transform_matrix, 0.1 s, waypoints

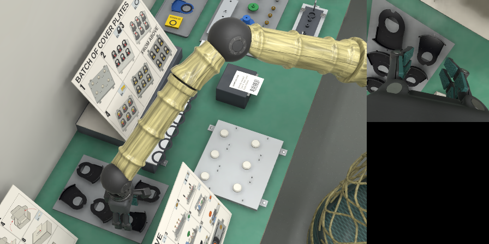R 900 -395 67, 1 1 -100, 71 70 1, 73. Base. Camera 1117 342 1716, -28 -46 -84, -82 57 -4
matrix: -0.704 0.710 0.009 0.900 0.710 0.704 0.009 -0.395 0.000 0.013 -1.000 0.067; gripper: 0.073
base: 0.000 0.000 0.000

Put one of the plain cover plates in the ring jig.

matrix: -0.704 0.710 0.009 0.900 0.710 0.704 0.010 -0.395 0.001 0.013 -1.000 0.045
